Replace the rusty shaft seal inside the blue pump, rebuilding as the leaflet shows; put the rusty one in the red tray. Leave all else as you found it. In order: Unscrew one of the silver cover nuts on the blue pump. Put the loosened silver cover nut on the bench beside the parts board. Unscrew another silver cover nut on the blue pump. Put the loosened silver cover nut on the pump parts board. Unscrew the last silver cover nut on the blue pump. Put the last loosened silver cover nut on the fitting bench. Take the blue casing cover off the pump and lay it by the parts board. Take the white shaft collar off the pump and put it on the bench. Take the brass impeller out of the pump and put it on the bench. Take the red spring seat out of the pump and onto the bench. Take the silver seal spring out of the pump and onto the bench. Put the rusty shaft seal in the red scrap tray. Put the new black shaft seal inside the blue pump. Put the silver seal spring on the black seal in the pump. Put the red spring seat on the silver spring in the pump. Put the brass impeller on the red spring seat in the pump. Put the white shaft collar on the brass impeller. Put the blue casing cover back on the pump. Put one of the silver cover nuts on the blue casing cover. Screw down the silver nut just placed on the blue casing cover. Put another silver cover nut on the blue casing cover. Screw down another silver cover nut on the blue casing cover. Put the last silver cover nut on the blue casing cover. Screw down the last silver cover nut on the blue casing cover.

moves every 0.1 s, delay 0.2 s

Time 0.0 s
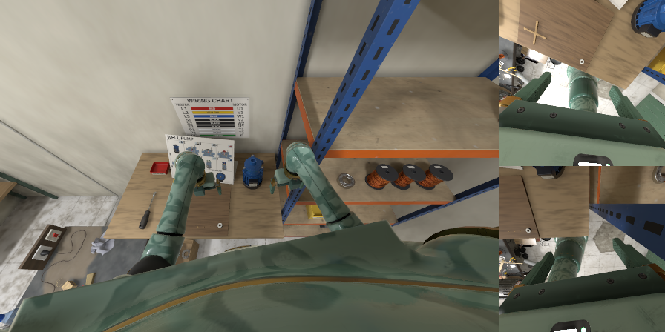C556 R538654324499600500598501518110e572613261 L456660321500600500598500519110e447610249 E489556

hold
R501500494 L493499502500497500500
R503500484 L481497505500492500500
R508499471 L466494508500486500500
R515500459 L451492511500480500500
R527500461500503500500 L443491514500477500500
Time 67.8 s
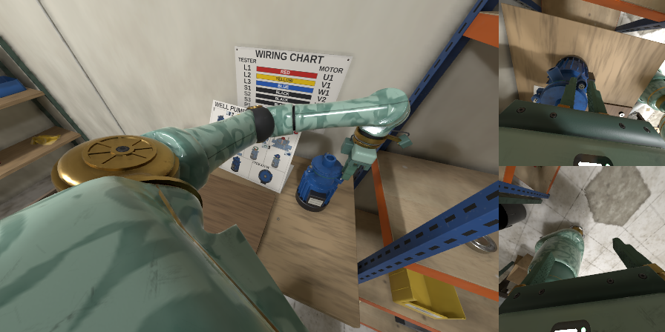C546 R582657198500600500546500411110e556599131 L577600334500600500437500422014e507561342 E555546

L498500499500547500500
L499499499500529500486
L500500499500493500500
L501499500500459500500e499493503
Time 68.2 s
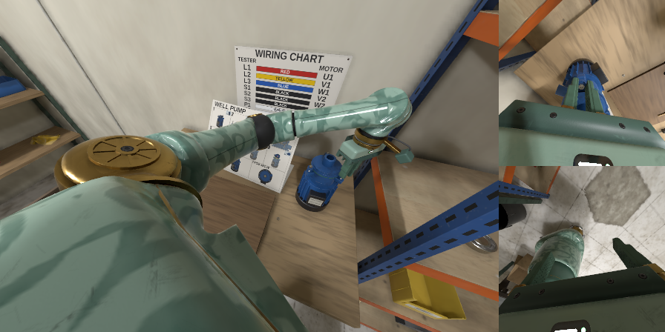C546 R582657198500600500546500411110e556599131 L577600334500600500403500476010e508565341 E555546

L502500501500443500500
L501500501500441500500
L501500501500453500500
L501500501500471501514
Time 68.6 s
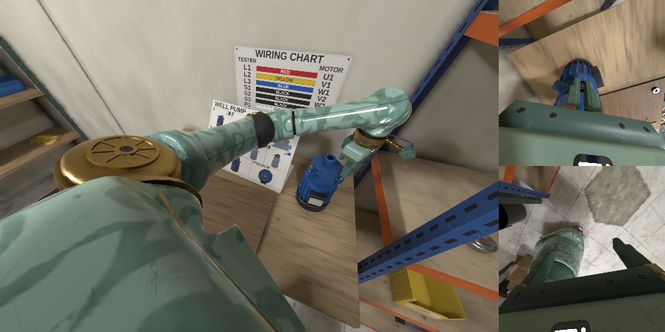C546 R582657198500600500546500411110e556599131 L577600334500600500440500420009e507561343 E555546

L500500500500507500505
L499499498500541500500e501511496
L498499498500557500500
L498500498500558500500
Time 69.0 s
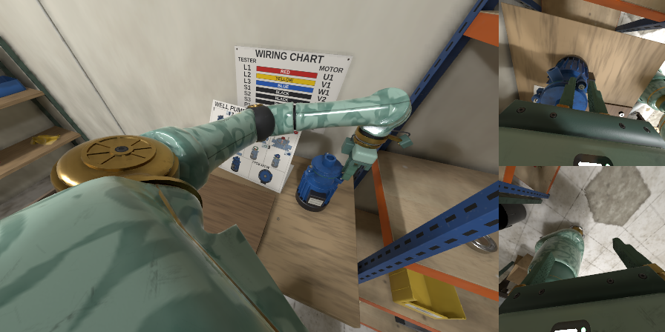C546 R582657198500600500546500411110e556599131 L577600334500600500445500416014e507561343 E555546

L498500499500547500500
L498499500500529500486
L500500500500493500500e500501499
L501500500500459500500
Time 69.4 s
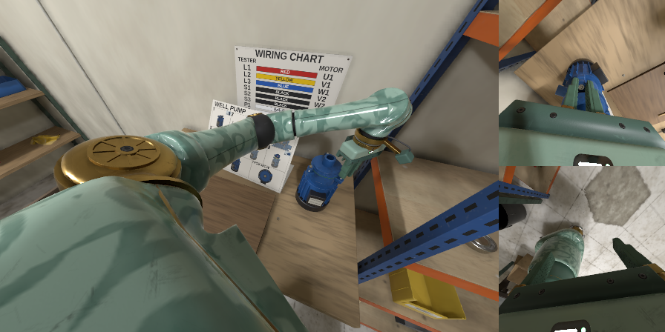C546 R582657198500600500546500411110e556599131 L577600334500600500403500476010e507565341 E555546

L502500501500443500500
L501500502500442500500
L501500502500453500500e498491504
L500500501500471501514
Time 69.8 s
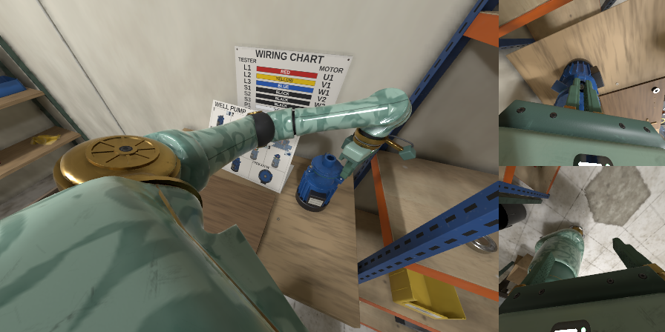C546 R582657198500600500546500411110e556599131 L577600334500600500432500427009e507560343 E555546

L499500500500507500505
L499499498500541500500
L498499498500557500500e502514494
L498499498500558500500
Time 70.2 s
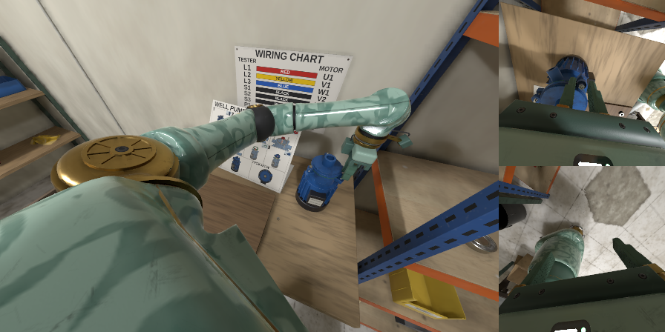C546 R582657198500600500546500411110e556599131 L577600334500600500445500416014e507560343 E555546

L498500499500547499500
L499500500500529499486
L500500500500493500500
L501499501500458501500e500491503
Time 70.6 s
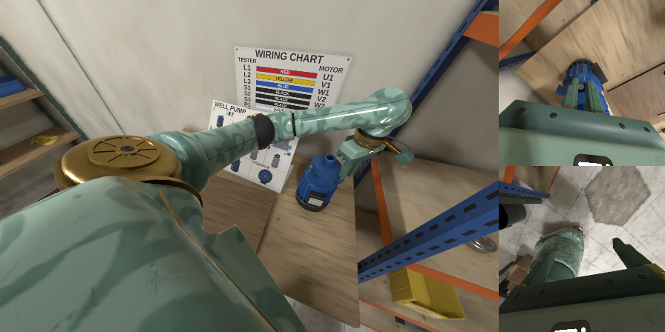C546 R582657198500600500546500411110e556599131 L577600334500600500402500479009e507565341 E555546

L502499501500443501500
L501499502501442500500
L501500502501453500500
L500500501500471500515
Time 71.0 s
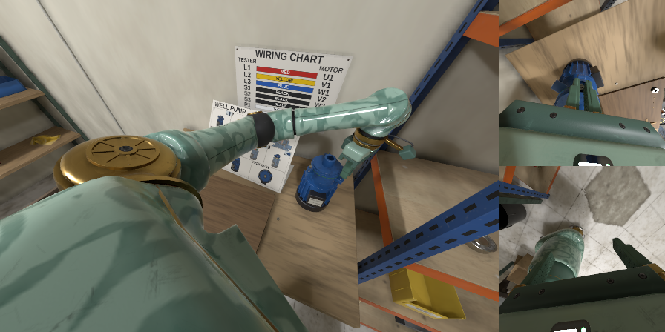C546 R582657198500600500546500411110e556599131 L577600334500600500432500427009e507561343 E555546

L500499500500507500505
L499499499500541500500e502511496
L498499498500557500500
L498500498500558500500
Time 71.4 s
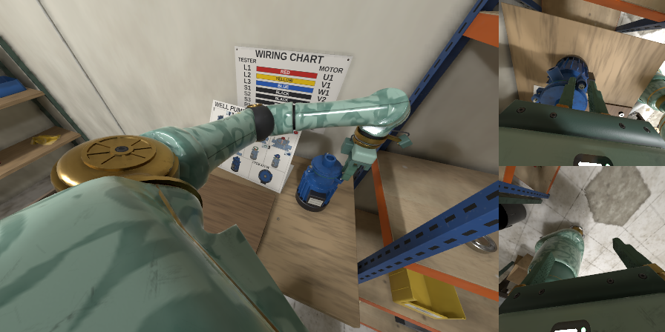C546 R582657198500600500546500411110e556599131 L577600334500600500437500422014e507561343 E555546

L498500498500547500500
L499500499500529500486
L500500500500493500500e500501499
L501500501500459500500
